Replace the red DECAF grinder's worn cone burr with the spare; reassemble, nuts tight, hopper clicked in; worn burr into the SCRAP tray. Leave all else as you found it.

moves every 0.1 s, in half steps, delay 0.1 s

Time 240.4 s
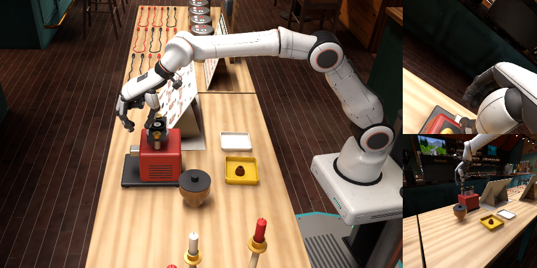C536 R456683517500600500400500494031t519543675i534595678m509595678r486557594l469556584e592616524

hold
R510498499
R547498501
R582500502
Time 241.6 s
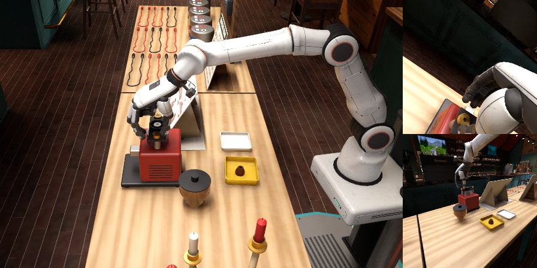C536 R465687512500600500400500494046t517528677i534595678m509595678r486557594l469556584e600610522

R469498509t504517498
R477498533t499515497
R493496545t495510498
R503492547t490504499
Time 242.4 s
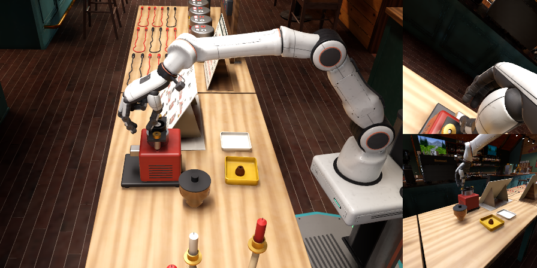C536 R457684517500600500400500494029t520545675i534595678m509595678r486557594l469556584e594614524

R562512499
R523530498t502498501
R493528493
R486510489
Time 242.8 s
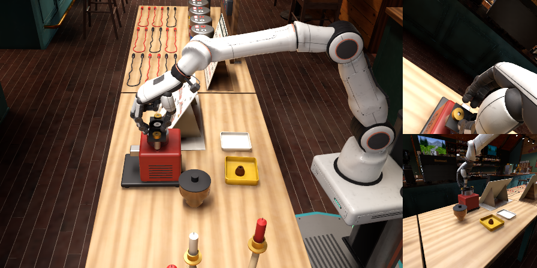C536 R468686516499600500400499494036t521538676i534595678m509595678r486557594l469556584e603608524

R489496476
R490498463
R479498466t506509499
R470498481t507514498
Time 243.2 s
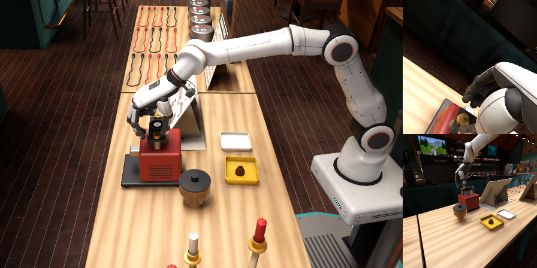C536 R465687512501600500400501494046t517528678i534595678m509595678r486557594l469556584e600610522

R469498509t504517497
R475498532t500517497
R493496545t495512498
R503494547t490506499
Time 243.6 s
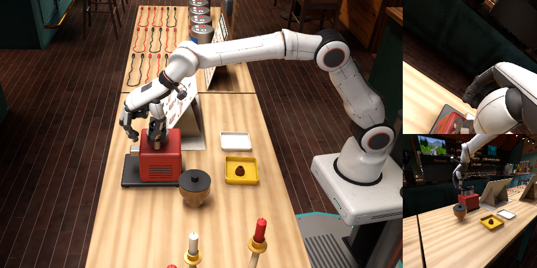C536 R459688511501600500400501495033t531541676i534595678m509595678r486557594l469556584e595613522

R492478535t487501500
R481462523t484497501
R526470504t492493501
R572494498t498492501
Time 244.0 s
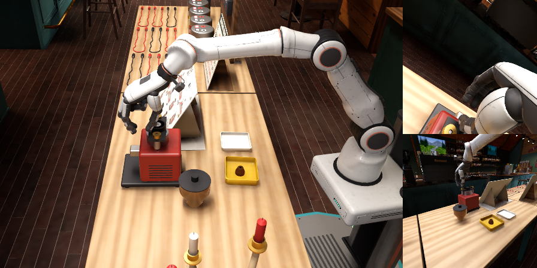C536 R457684517500600500400500495028t523546675i534595678m509595678r486557594l469556584e594614524

R563514497
R523530498t501496501
R494528494
R486510489
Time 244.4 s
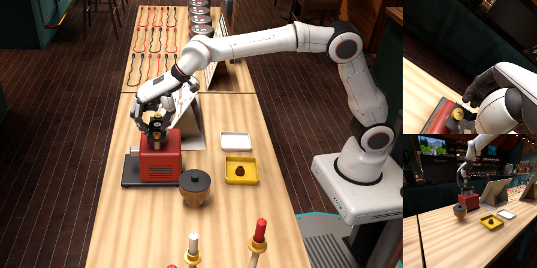C536 R468686517499600500400499494036t520538676i534595678m509595678r486557594l469556584e603608524

R490496475t501501500
R490498463
R481498467t507508499
R470498476t511513499
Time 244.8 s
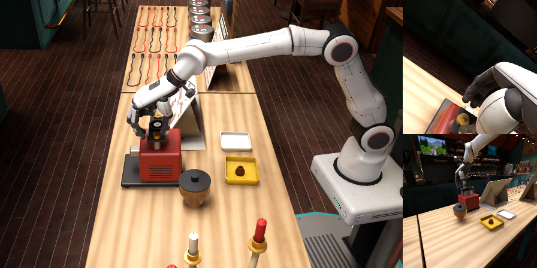C536 R465688513500600501400500494046t513528677i534595678m509595678r486557594l469556584e600610522

R468498499t515520498
R473498516t518529498
R485498528t518537496
R492496531t515543495
